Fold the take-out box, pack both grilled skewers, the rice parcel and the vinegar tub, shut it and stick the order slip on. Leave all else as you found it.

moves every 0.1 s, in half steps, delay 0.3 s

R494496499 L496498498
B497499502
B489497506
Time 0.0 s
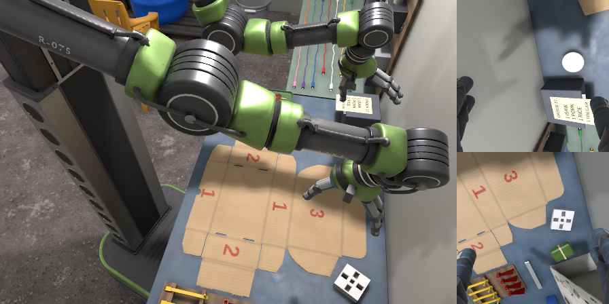C552 R551664334500600500586500449126t500425646i512574647m488574647e485581339 L589669422547588491425545549126t500575645i512426647m488426647e492625439

B478494512
B467491518
B458488524
L489492504 B450486529
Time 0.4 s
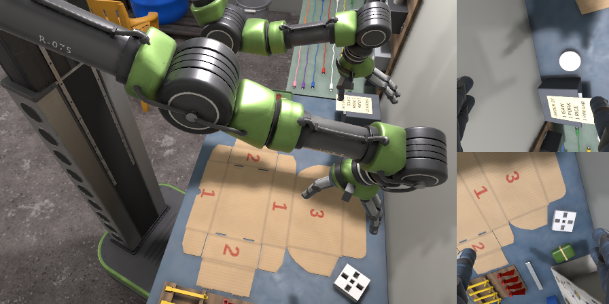C552 R551664336499600500586501450126t500425646i512574647m488574647e484581340 L586669425546588492425544548126t500575645i512426647m488426647e490625440

B444484532
B439482534
B437481536
R493498497 B436481537
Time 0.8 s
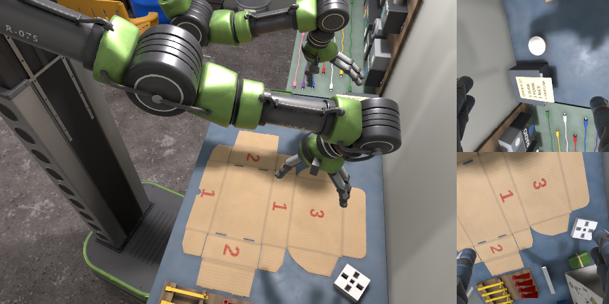C552 R533664355500600500591500458126t500425646i512574647m488574647e466581353 L561669446548588496421545541126t500575645i512426647m488426647e463625453

B438482536
B441483534
B446485531
B453487527
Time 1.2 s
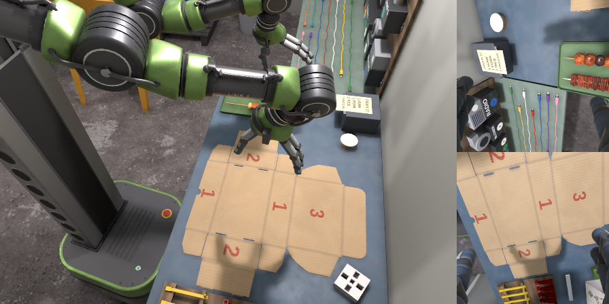C552 R513664372500600500594500466126t500425646i512574647m488574647e450580362 L532669466548588500417545534126t500575645i512426647m488426647e439625462

B461489522
B471491517
B481495511
B492498505
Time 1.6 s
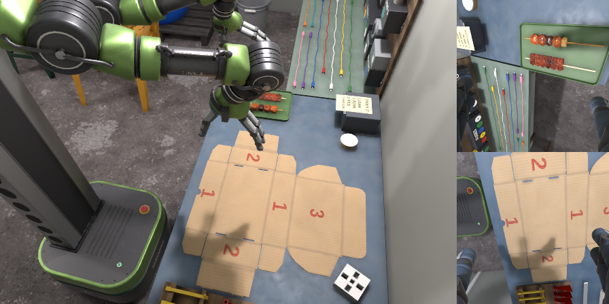C552 R493663387500600500597500475126t500425646i512574647m488574647e431580372 L504668482548588504415545526126t500575645i512426647m488426647e410624470

hold
hold
hold
hold
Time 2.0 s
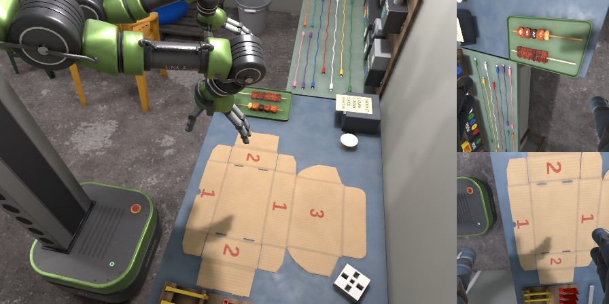C552 R486663391500600500597500478126t500425646i512574647m488574647e423579375 L495668486548588506414545524126t500575645i512426647m488426647e399624472

hold
hold
hold
hold
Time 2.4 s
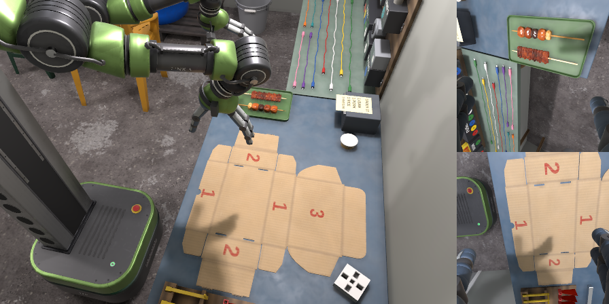C552 R488664391499600500597501478126t500425646i512574647m488574647e423580375 L496669486547588506414545524126t500575645i512426647m488426647e399625472

L501500498
hold
hold
hold
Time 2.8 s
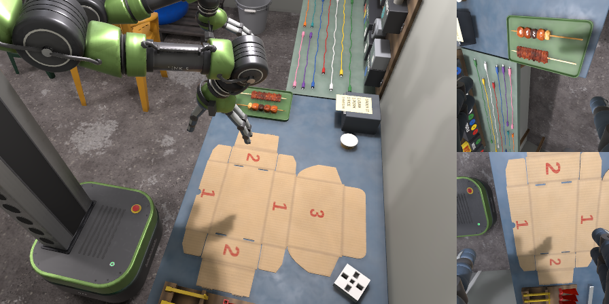C552 R487664391500600500597500478126t500425646i512574647m488574647e423580375 L496669486547588506414545524126t500575645i512426647m488426647e399625472

hold
Rt500496498i500504498m500504498
Rt500487493i500514493m500514493
Rt500478486i500523487m500523487
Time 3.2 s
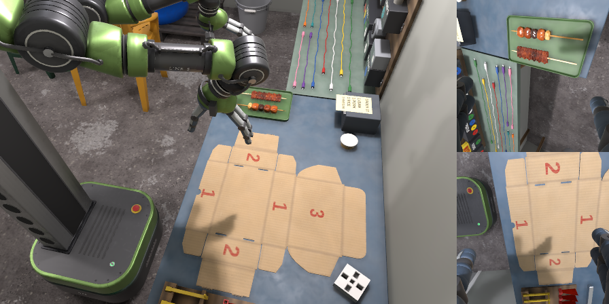C552 R488664391500600500597500478126t500425646i512574647m488574647e423580375 L496669486547588506414545524126t500575645i512426647m488426647e399625472

Rt500476483i500524484m500524484
Ri500517487m500517487
hold
hold
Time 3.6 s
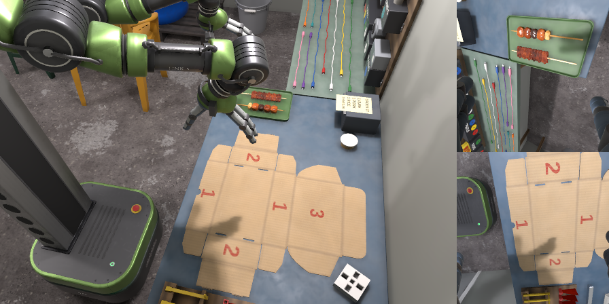C552 R488664391500600500597500478126t500410637i512590639m488590639e423580375 L496669486547588506414545524126t500575645i512426647m488426647e399625472

hold
R507502490502510490500 L519498478492494494500
R520510480505522480500 L540498454484488486500
R536516468509538475500 L565496424474478480500
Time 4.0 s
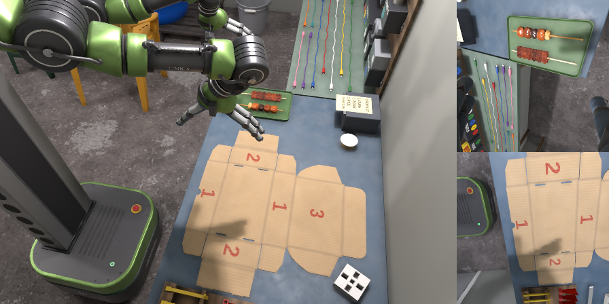C552 R487664391500600500597500478126t500398627i512601629m488601629e423580375 L496669486547588506414545524126t500575645i512426647m488426647e399625472

R549518458513550475500 L579494402465470476500
R558516449516558474500 L586490385456464476500
R560514444519562473500 L586488376450458480500
R559508437519566471500 L578484370445454486500
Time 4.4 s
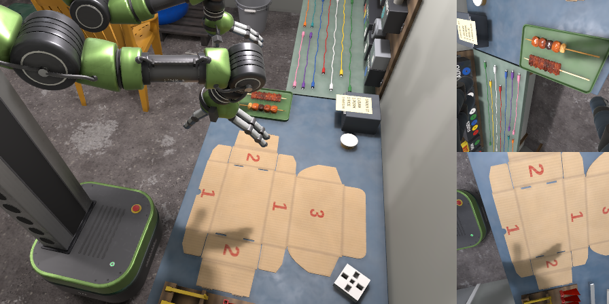C552 R492666388510600502593492464126t500398627i512601629m488601629e419587372 L503669478554584502416553512126t500575645i512426647m488426647e401624472

R557500431522568470500 L569480366441450491500
R553492425524572471500 L559474362435446499500
R548486421526574472500 L550472358431444507500
R543482414529576474500 L540470356429442517500
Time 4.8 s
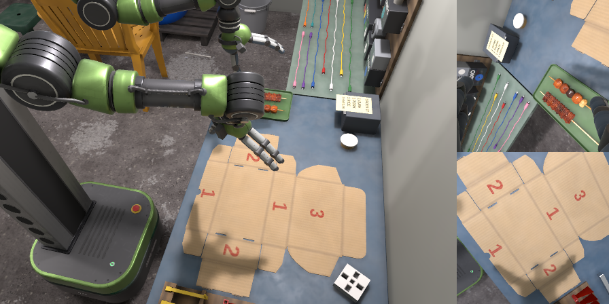C552 R504668378526596506572485432126t500398627i512601629m488601629e417591364 L518667457563577494424560475126t500575645i512426647m488426647e409620469

R536476409531576474500 L532468354428442525500
R530470404533574475500 L521466354425442535500
R523466405534572478500 L512464356427444542500
R513468416531560481500 L505466377436454541500
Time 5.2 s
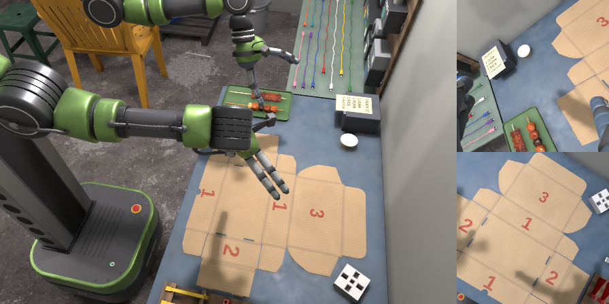C552 R513666365543590505533489406126t500398627i512601629m488601629e410600356 L527663434563576485438539432126t500575645i512426647m488426647e416616465

R507474435526548485500 L499470403450466534500
R502482461516528489500 L497480442469480521500
R499490482507514494500 L497490472484490511500
hold
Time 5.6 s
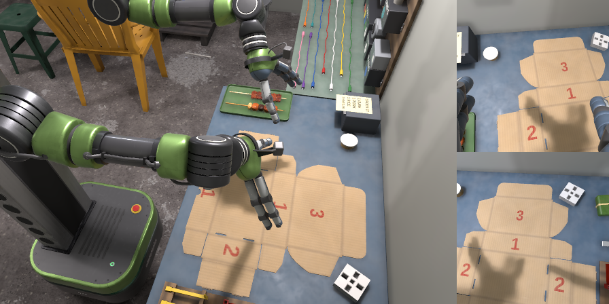C552 R517661349555584502494506400126t500398627i512601629m488601629e402607350 L530658410552581472459495409126t500575645i512426647m488426647e422611459

hold
R499498502500500500500
hold
hold
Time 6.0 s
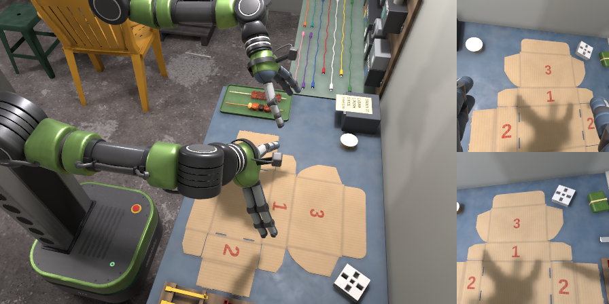C552 R518660346557582501485511402126t500398627i512601629m488601629e398610348 L530656405548581467466483407126t500575645i512426647m488426647e424610457

hold
hold
hold
R495496502 L495496502
hold
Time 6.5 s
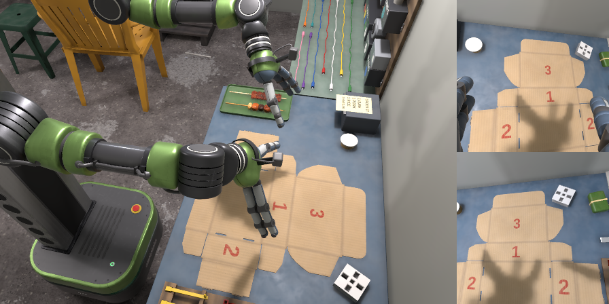C552 R518660346557582501485512402126t500398627i512601629m488601629e399609348 L530656405548581467466483407126t500575645i512426647m488426647e424610458

L495496502
hold
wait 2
R497500501 L497500501
R497508501e504506500 L497508501e505506498
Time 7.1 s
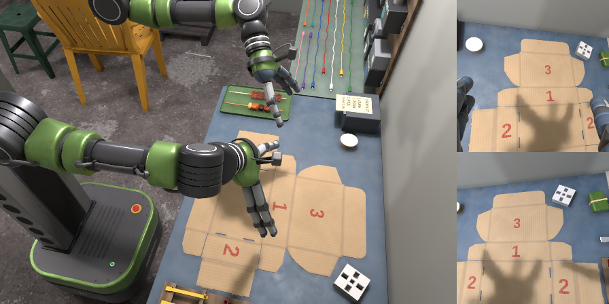C552 R518659346557582501485512402126t500398627i512601629m488601629e398610349 L529656405548581467466483407126t500575645i512426647m488426647e423610458

R497518501e504518500 L497520501e505518498
R497532501e504532500 L497534501e505532498
R497544501e505542498 L497544501e505542498
R497558501e505548498 L498556499e505548498
R497564501e505550498 L498564499e505550498
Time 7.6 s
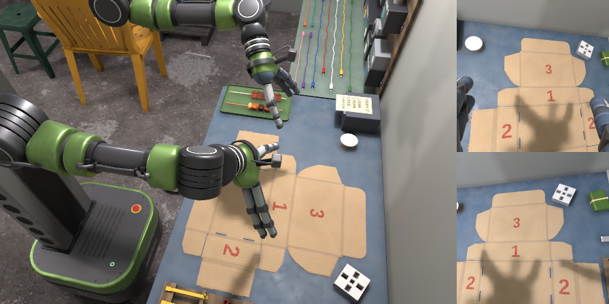C552 R517662346557582501485512402126t500398627i512601629m488601629e398611349 L529658405548581467466483407126t500575645i512426647m488426647e423611458

R497560501e505550498 L498560499e505550498
R498554499e505550498 L496554500e505550498
R498552499e505550498 L497550501e504550500
R496552500e505550498 L496552500e504550500
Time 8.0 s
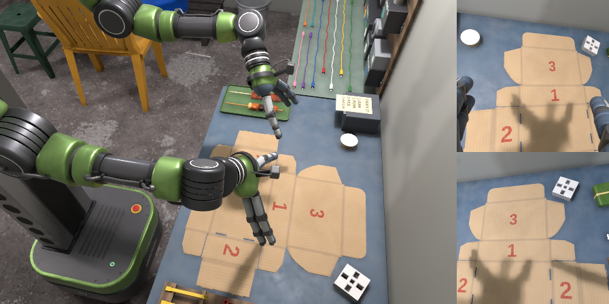C552 R517672346557582501485512402126t500398627i512601629m488601629e398619349 L529668405548581467466483407126t500575645i512426647m488426647e423620458

R496554500e505548498 L497554501e505548498
R497550501e505548498 L497552501e505548498
R497550501e505548498 L497552501e505548498
R498550499e505548498 L497550501e505548498
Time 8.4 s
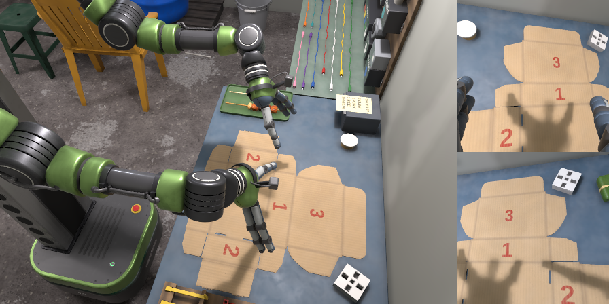C552 R517681346557582501485512402126t500398627i512601629m488601629e399629348 L529677405548581467466483407126t500575645i512426647m488426647e423629458

R497550501e505548498 L497548501e505548498
R497550501e505548498 L497548501e505548498
R497548501e505548498 L497548501e505548498
R497550501e505548498 L497550501e505548498
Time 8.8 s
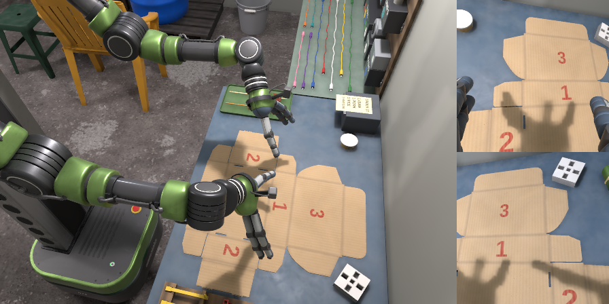C552 R517691346557582501485512402126t500398627i512601629m488601629e398640348 L529688405548581467466483407126t500575645i512426647m488426647e423640458

R498550499e505548498 L498550499e505548498
R498550499e505548498 L498552499e505548498
R498550499e505548498 L498550499e505548498
R497548501e504548500 L497548501e504548500
